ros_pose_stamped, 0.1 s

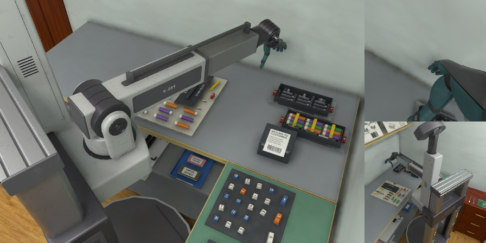R 859 70 151, 2 1 -100, 95 30 3, 93, tips 15 -22 116, 21 115 112, 4 117 116, -13 117 112, -29 112 91. Base. Camera -151 -659 1030, 40 55 -73, 80 -61 -2
pose: {position: {x: 0.8590, y: 0.0703, z: 0.1510}, orientation: {x: 0.592, y: 0.806, z: 0.012, w: 0.006}}
gripper: {position: 0.0931}
thumb: {thumb_x: 0.0151, thumb_y: -0.0215, thumb_z: 0.1163}
index: {index_x: 0.0212, index_y: 0.1148, index_z: 0.1123}
middle: {middle_x: 0.0039, middle_y: 0.1169, middle_z: 0.1162}
ring: {ring_x: -0.0126, ring_y: 0.1171, ring_z: 0.1120}
little: {little_x: -0.0286, little_y: 0.1121, little_z: 0.0905}
base: {forward: 0.0000, left: 0.0000, turn_left: 0.000}

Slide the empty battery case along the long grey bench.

pose: {position: {x: 0.8733, y: 0.0100, z: 0.1289}, orientation: {x: 0.574, y: 0.819, z: 0.015, w: 0.009}}
thumb: {thumb_x: 0.0151, thumb_y: -0.0218, thumb_z: 0.1162}
index: {index_x: 0.0212, index_y: 0.1150, index_z: 0.1122}
middle: {middle_x: 0.0039, middle_y: 0.1172, middle_z: 0.1161}
ring: {ring_x: -0.0126, ring_y: 0.1169, ring_z: 0.1121}
little: {little_x: -0.0286, little_y: 0.1121, little_z: 0.0906}
base: {forward: 0.0002, left: 0.0000, turn_left: 0.000}
